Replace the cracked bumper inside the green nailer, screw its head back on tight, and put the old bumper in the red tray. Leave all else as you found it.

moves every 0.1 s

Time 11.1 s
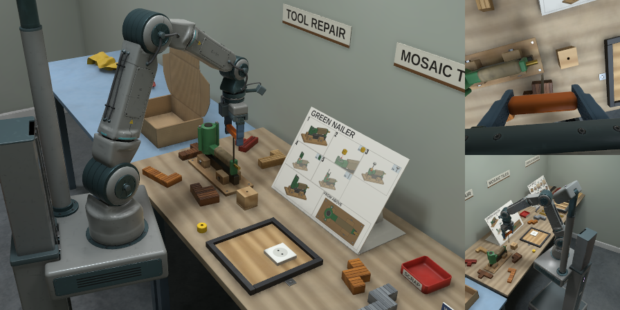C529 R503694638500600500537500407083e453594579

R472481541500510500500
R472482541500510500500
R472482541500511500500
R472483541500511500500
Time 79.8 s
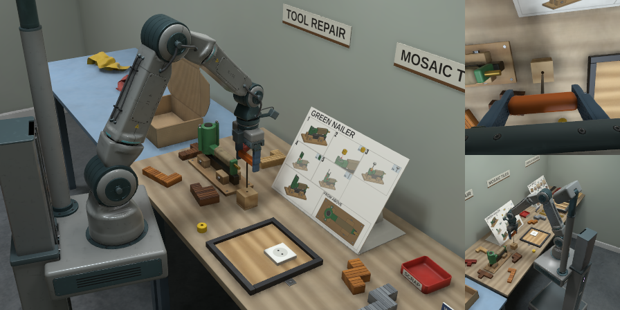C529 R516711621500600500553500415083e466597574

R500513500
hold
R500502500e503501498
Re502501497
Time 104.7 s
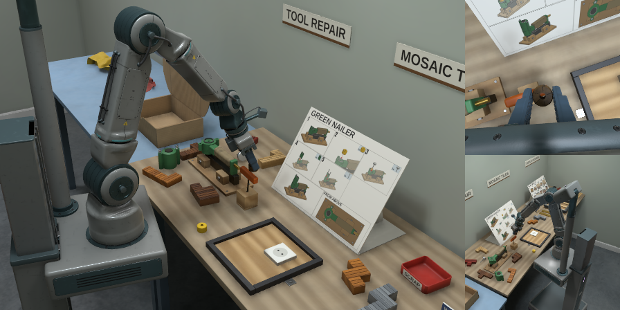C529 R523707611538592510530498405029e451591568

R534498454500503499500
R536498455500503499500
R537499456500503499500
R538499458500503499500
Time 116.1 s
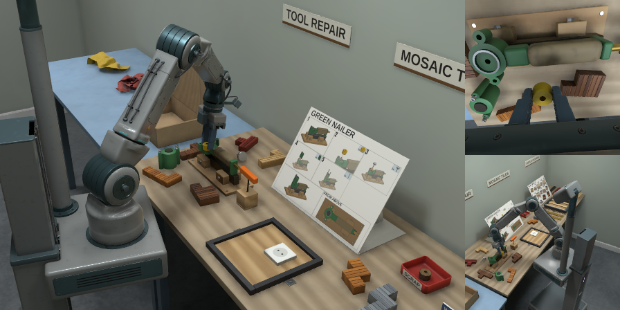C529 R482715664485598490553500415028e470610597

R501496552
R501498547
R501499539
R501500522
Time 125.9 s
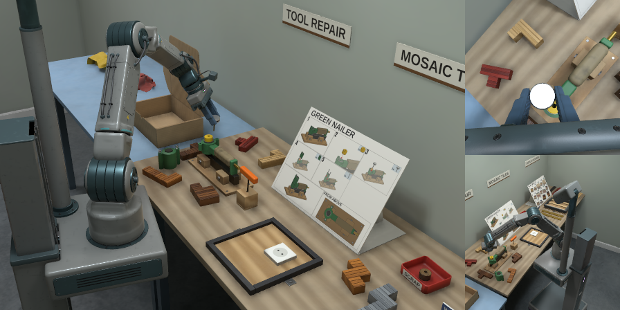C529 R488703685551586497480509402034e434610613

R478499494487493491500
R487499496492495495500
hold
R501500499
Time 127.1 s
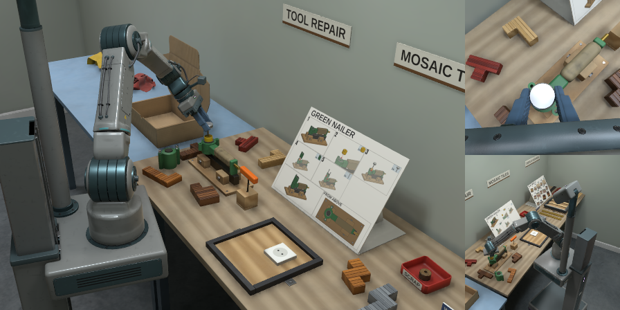C529 R483710683557582491486499401034e428614617

R500524500
R499523500
R498520500
R499515500
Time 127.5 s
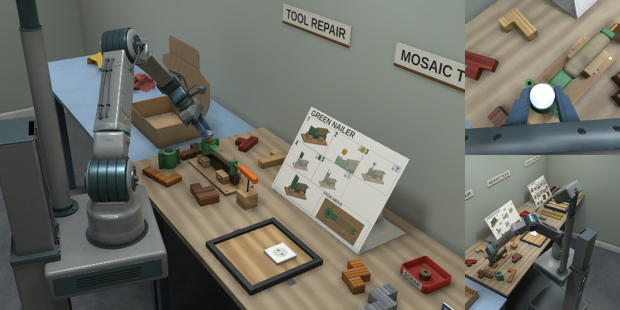C529 R483717683557581491486500401034e428618621

R499509500
hold
hold
R499503500
R499501500500500501526
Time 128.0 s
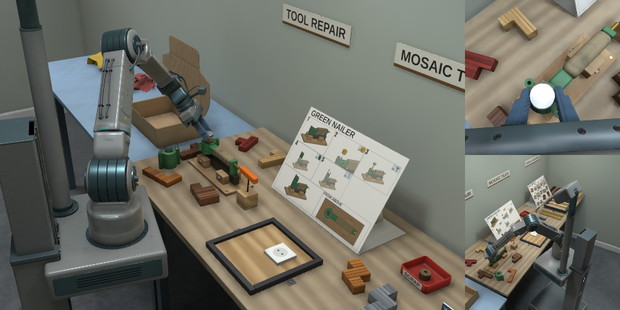C529 R483718683557582492486500401034e428618621

hold
R499500500
hold
hold
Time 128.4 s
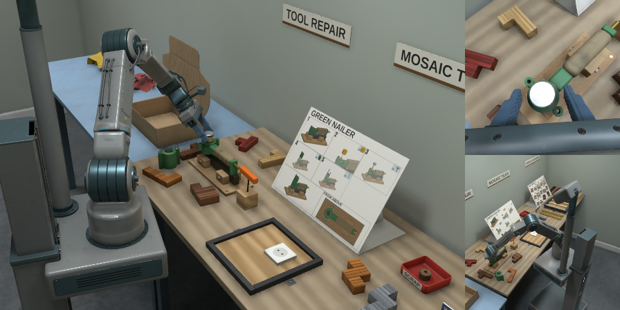C529 R483718683557582492486500401060e428618621

hold
R500489500
R499479500500499501503
R495478500498495505500
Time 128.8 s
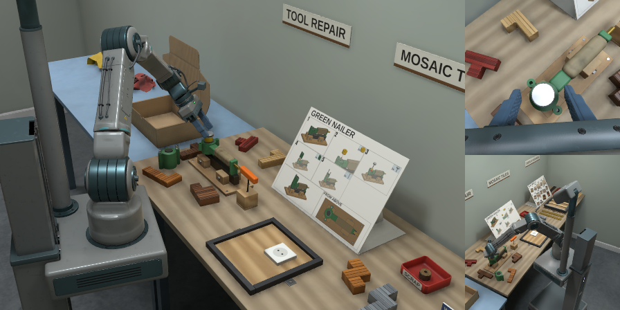C529 R482712683556583492488499401063e428616619

R490485499496491510505
R482494500495489513500
R476503500495489513504
R473509500496489512500
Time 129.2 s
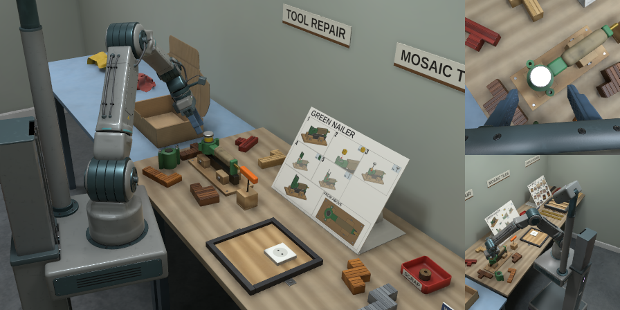C529 R474711683541591494505491401071e433611615

R474512500497488512504
R475514500498487513500
R474514500498487513503
R474515500498488512500
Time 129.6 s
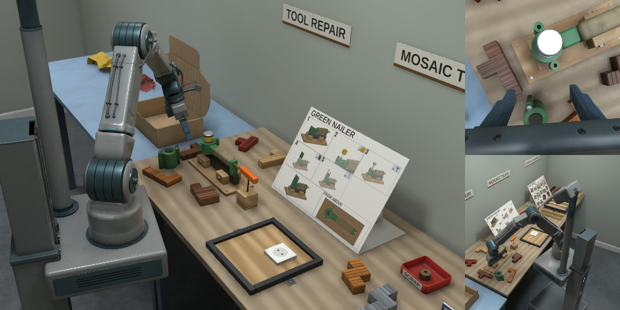C529 R462717683525597496526490404078e437611613

R474515500499488512504
R475515500500487512500
R475515499500487512503
R475515500501487512500
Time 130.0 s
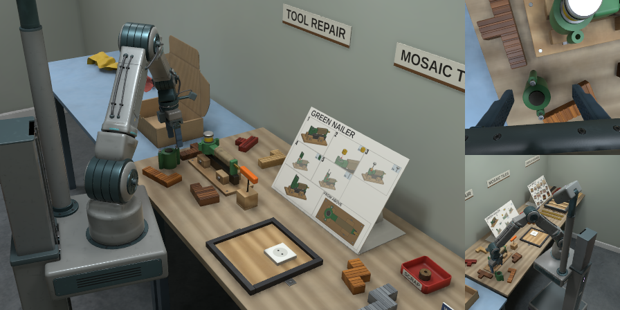C529 R451723683508600499545495411085e442612614

R477514500501488511500
R486508500501493507500
hold
hold
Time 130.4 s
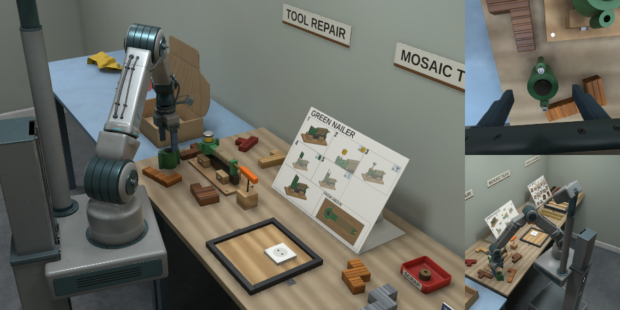C529 R446726683500600500553500415085e446613614

R500500500500500500500
R500502499
R499514499
R499526498500500500485
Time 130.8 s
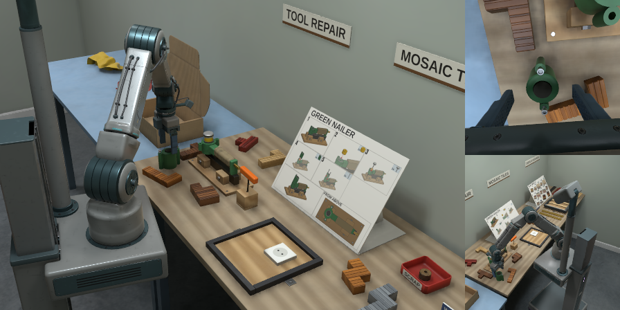C529 R446730682500600500553500415085e446614615

R499530499
R500527499
R500518499
R501509500
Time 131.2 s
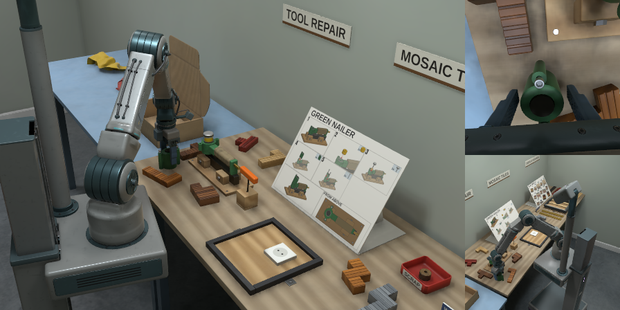C529 R446740682500600500553500415070e446619620

hold
hold
R500499500500500500460
R500500500500500500460
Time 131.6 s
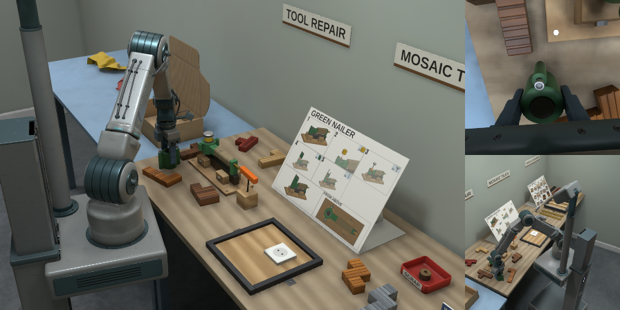C529 R446740682500600500553500415051e446619620

R500500500500500500460
R500500500500500500490
R500500500500500500490
R500500500500500500490
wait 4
R500489500
R500478500
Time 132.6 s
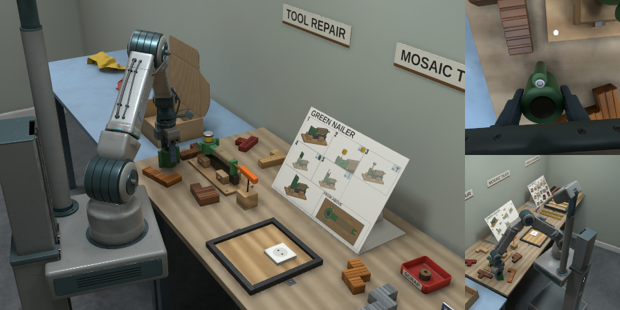C529 R446738683500600500553500415052e446619620

R500470499
R500469499
R500480500
hold
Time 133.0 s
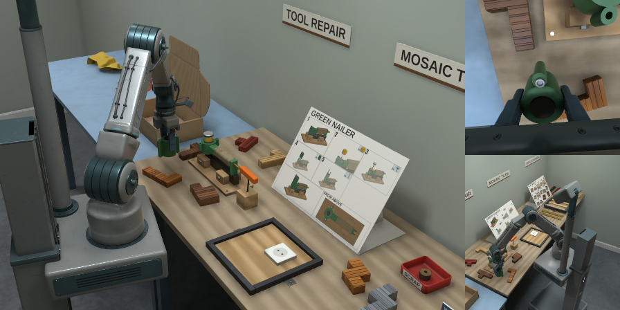C529 R446728682500600500553500415052e445613615

hold
R500499500
hold
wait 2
R499498499
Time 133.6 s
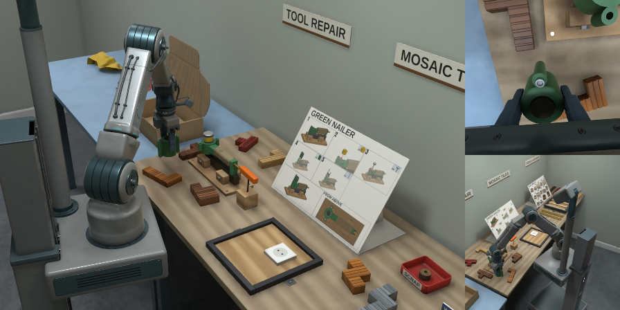C529 R446728682500600500553500415052e445613615

hold
R500499500
hold
R505491500
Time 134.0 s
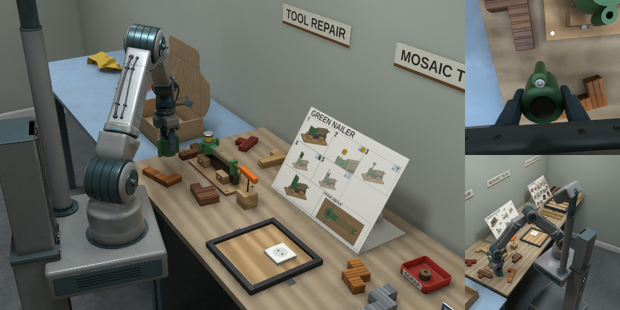C529 R446728682500600500553500415052e445613614

R512477499
R519465499
R524460499
R529462500
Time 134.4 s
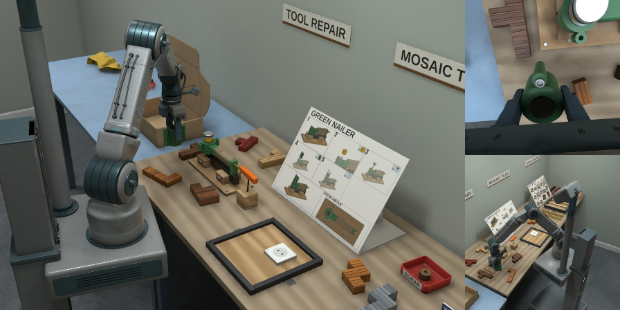C529 R453715682500600500553500415052e447609609

R534466500
R540474500
R544483500
R544491500
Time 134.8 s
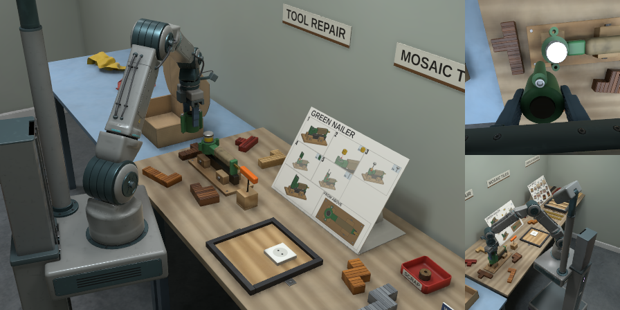C529 R470703683500600500553500415052e453608605

R538496500
R526498500
R512499499
R502499499
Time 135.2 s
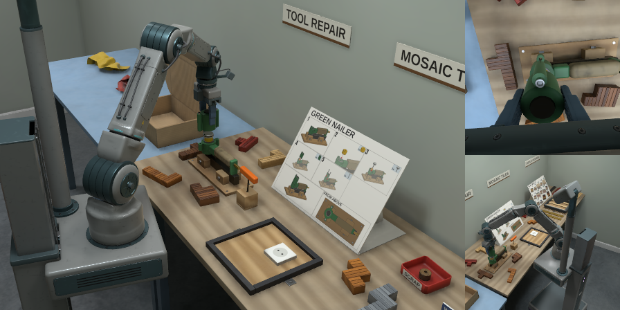C529 R482703683500600500553500415052e458610606

hold
hold
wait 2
R500500500
hold
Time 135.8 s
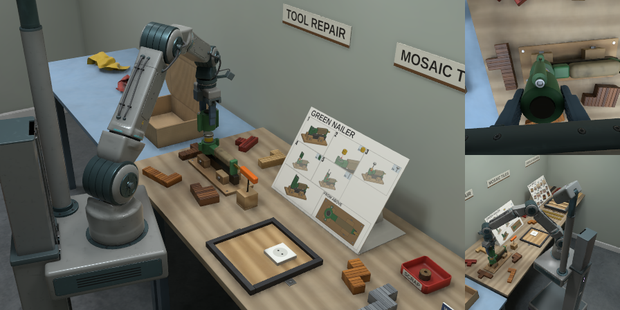C529 R482703683500600500553500415052e458610606

hold
hold
R500506500
R500513500
R500515500
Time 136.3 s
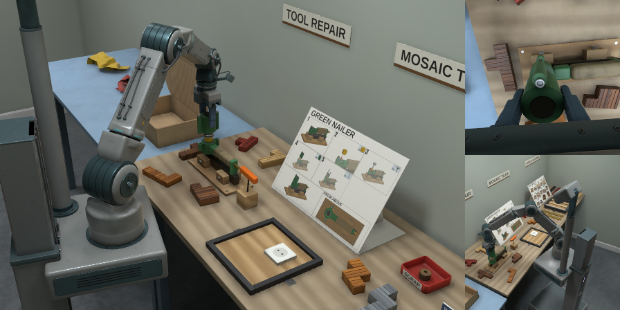C529 R482706683500600500553500415052e458611607

R500511499
R500505499
hold
R500499500
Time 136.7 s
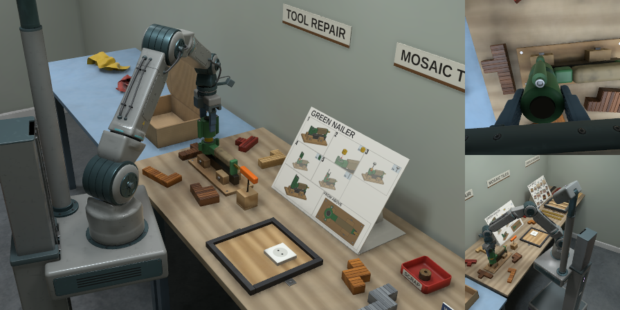C529 R482709683500600500553500415052e459612608

hold
R500500500
R500507500
R500514499
R500513499
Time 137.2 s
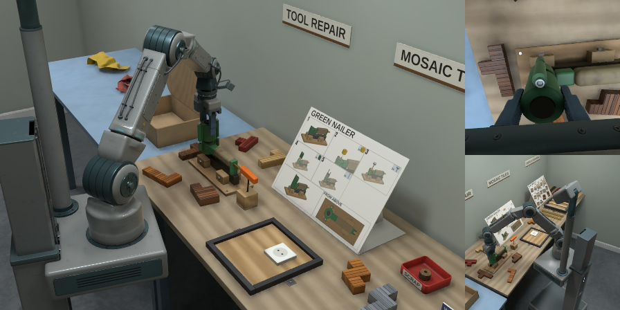C529 R482713683500600500553500415052e459613609

R500508500
R500505499
R501506499
R501506499
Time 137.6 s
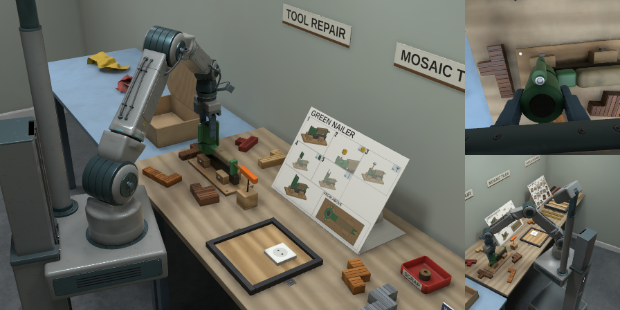C529 R481714683500600501553500415052e460613609

hold
hold
hold
R501503499
R501500499
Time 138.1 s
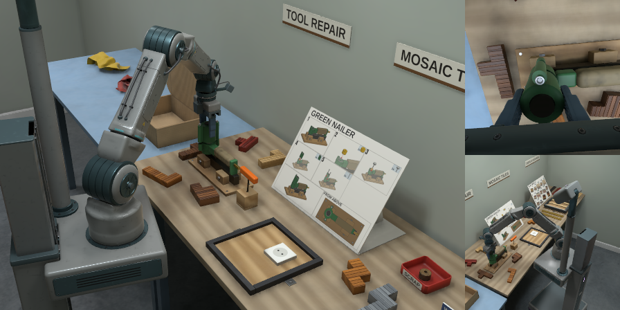C529 R481714683501600501553500415052e459613609

hold
R501501499
R501503499
R501505499
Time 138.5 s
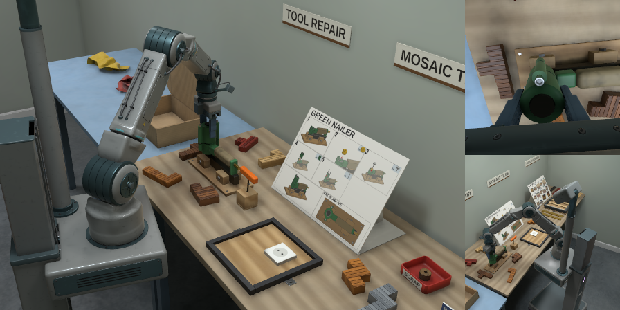C529 R482715683500600500553500415052e460614609

hold
hold
R500501500
R500500500499500501523
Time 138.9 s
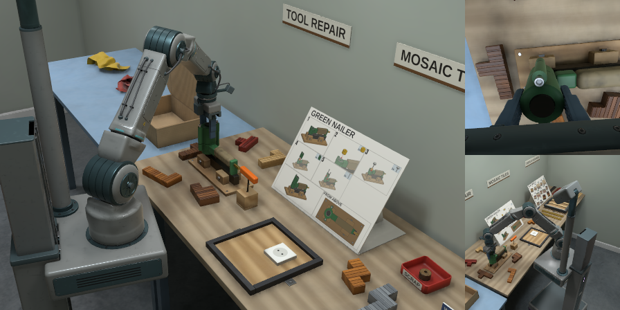C529 R482715683501600500553500415057e460614609

hold
hold
hold
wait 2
R500479499
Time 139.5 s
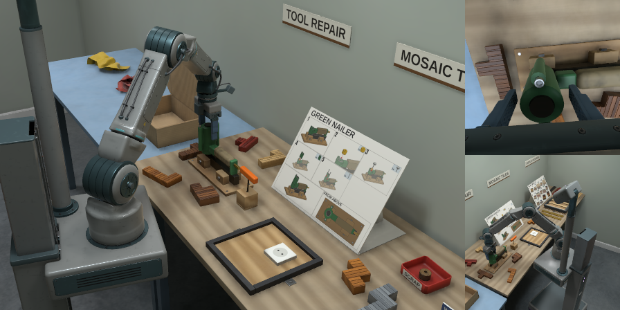C529 R482715683500600500553500415075e460614610

R502461497500500500506
R508462485
R515476471500500500505
R520489461
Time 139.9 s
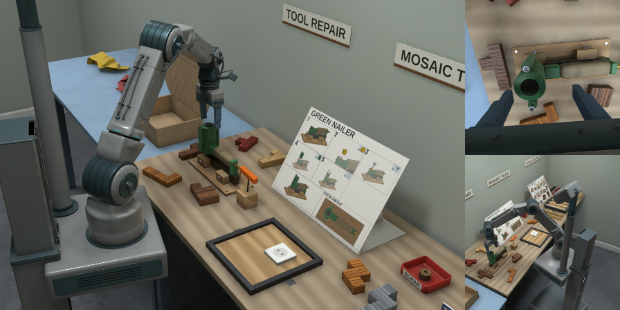C529 R485701677500600500553500415086e459607601

R522497457500501500505
R523502455
R524504455500500500505
R523506455
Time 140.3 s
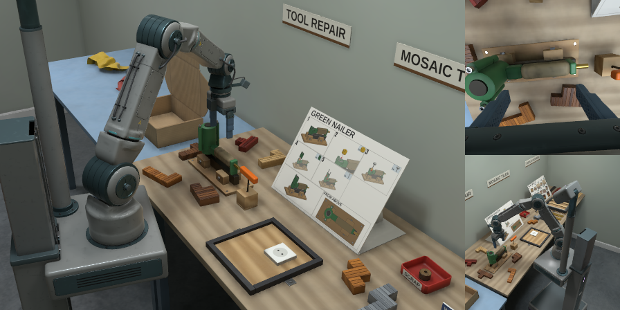C529 R496702658500600500553500415096e460601590

R522507456500500500505
R523508457
R523509457499500500505
R523509456
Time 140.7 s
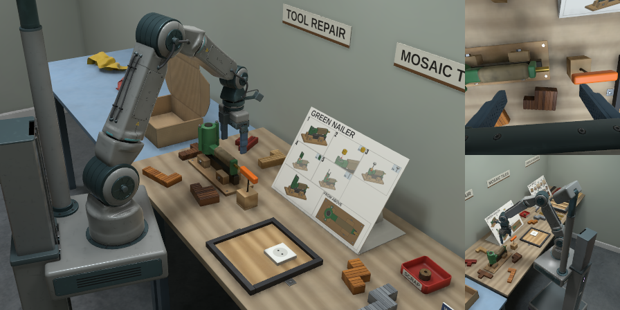C529 R506705639500600500553500415106e461598581

R522509457500500500504
R520508460
R517506466
R510504481
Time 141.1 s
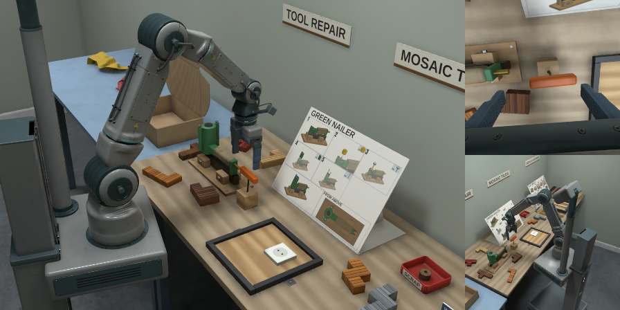C529 R515709622500600500553500415110e464597575

R503501494
R500500500
hold
R500502500500501501500
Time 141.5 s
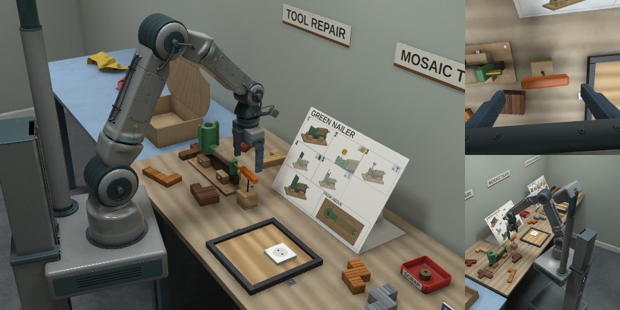C529 R516709621500600500553500415110e464597574

R501513499501501503500
R502525498502502504500
R503532499501501503500
R501532500
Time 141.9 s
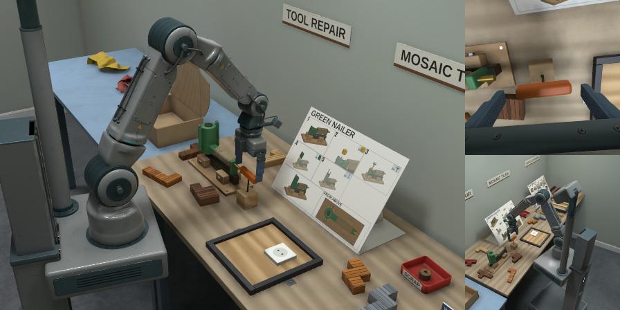C529 R517718620496600502551504414110e470600577

R499522500
R499509500
R500502499
hold
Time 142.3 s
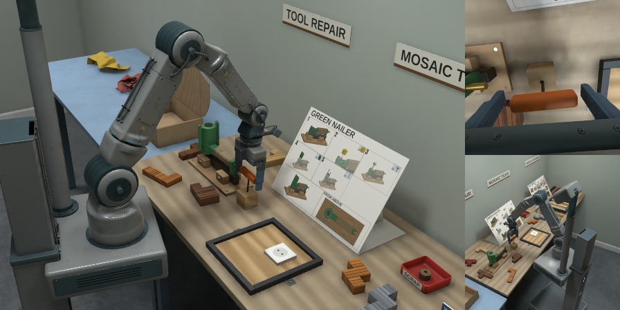C529 R517724620496600502551504414110e473603579

hold
R500500500501500500460
R500500500501500500460
R500500500500500500460
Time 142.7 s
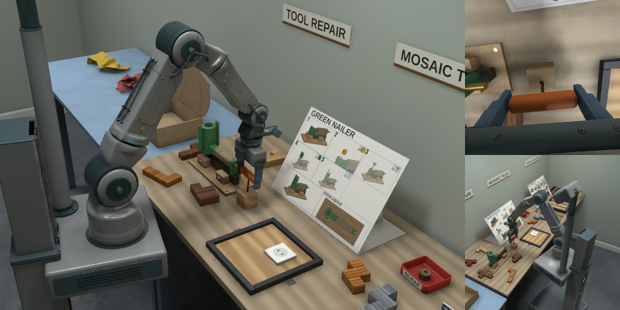C529 R517724620496600502551504414083e473603578

R500500500500500500490
R500500500500500500490
R500500500500500500490
hold
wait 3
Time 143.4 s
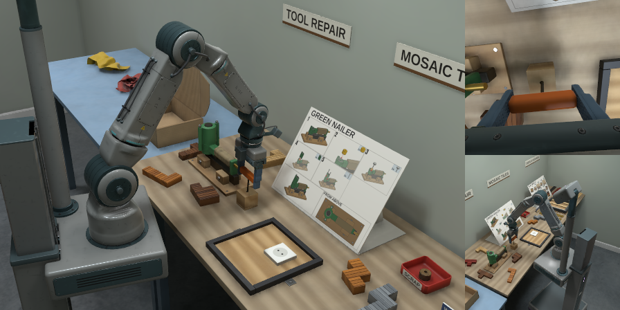C529 R517724620496600502551504414083e473603578

R499482501499500499500
R498465501499500498500
R498458501499500497500
R499462501499500497500
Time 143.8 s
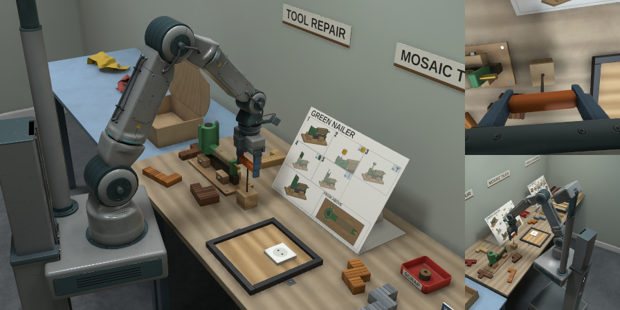C529 R516712621499600501551502414083e466598575

R500476501
hold
hold
R500500500
